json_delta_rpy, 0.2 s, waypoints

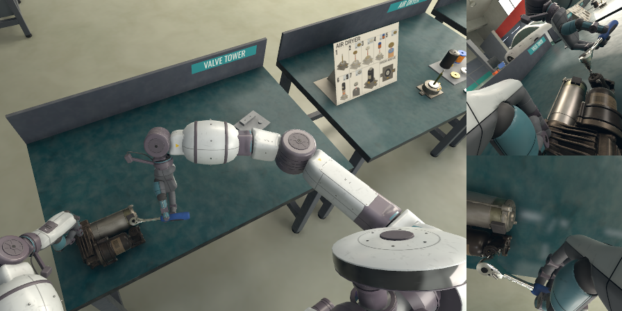R 687 268 132, -86 40 -33, 23 -28 -93, 13, tips 21 40 153, 33 71 154, 9 75 154. L 811 539 97, 12 -16 -98, -54 81 -20, 0, tips 30 -55 100, 25 -63 154, 8 -54 93. Base. Camera 209 401 1134, 45 -37 -81, -58 -81 5

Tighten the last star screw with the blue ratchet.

{"right": {"position": {"x": -21.7, "y": 18.8, "z": -4.9}, "rotation": {"roll": -0.8, "pitch": 0.6, "yaw": -16.7}, "grip": 0.00, "thumb": {"thumb_x": 15.8, "thumb_y": 47.9, "thumb_z": -25.0}, "index": {"index_x": -2.6, "index_y": -14.1, "index_z": -5.4}, "middle": {"middle_x": -2.2, "middle_y": -28.3, "middle_z": -17.0}}, "left": {"position": {"x": 2.2, "y": 0.9, "z": -21.2}, "rotation": {"roll": 1.1, "pitch": 0.9, "yaw": 0.0}, "thumb": {"thumb_x": 0.0, "thumb_y": 0.2, "thumb_z": -0.1}, "index": {"index_x": -0.9, "index_y": -5.6, "index_z": 0.9}, "middle": {"middle_x": -0.2, "middle_y": 0.1, "middle_z": -0.4}}, "base": {"forward": 0.1, "left": -0.1, "turn_left": 0.0}}
